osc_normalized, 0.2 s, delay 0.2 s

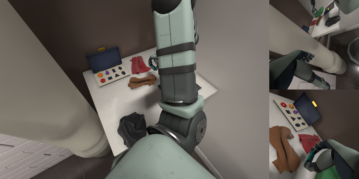R 365 -494 105, 0 0 -100, 98 -18 0, 35, tips 13 14 104, 20 62 105, 5 62 105, -9 35 51. L 270 328 164, 1 0 -100, -58 82 -1, 81, tips 13 10 103, 18 -89 104, 3 -90 105, -11 -90 102. Base. Head -46 54. Camera 103 -52 551, 41 -42 -81, -72 -70 0

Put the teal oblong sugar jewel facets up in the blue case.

[0.216, 0.139, 0.001, -0.002, 0.008, -0.022, 0.51, 0.000, 0.000, 0.000, 0.000, 0.000, 0.000, 0.000, 0.000, 0.000, 0.000, 0.000, 0.000, 0.000, 0.000, 0.000, 0.000, 0.000, 0.000, -1.00, 0.000, 0.000, 0.000, 0.000, 0.000, 0.000, 0.000, 0.000, 0.000, 0.000, 0.000, 0.000, 0.000, 0.000, 0.000, 0.000, 0.000]
